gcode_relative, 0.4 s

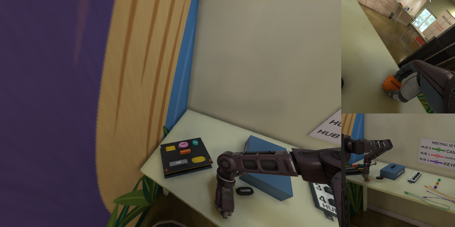R 299 -152 802, 0 1 -100, -99 -14 0, 26, tips 13 19 104, 20 58 105, 6 58 105, -8 34 54, -18 33 49. Base. Camera 132 22 1394, 73 21 -65, 28 -96 0

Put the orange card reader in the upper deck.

G91 G1 X0.4 Y0.2 Z13.7 A0.1 B0.1 C-2.0 S10.7
M100 (thumb) 0.1 3.5 -0.9
M100 (index) -0.3 -2.2 -1.1
M100 (middle) -0.9 -3.0 -0.6
M100 (ring) 0.1 0.0 -2.9
M100 (little) 0.5 0.0 -2.5
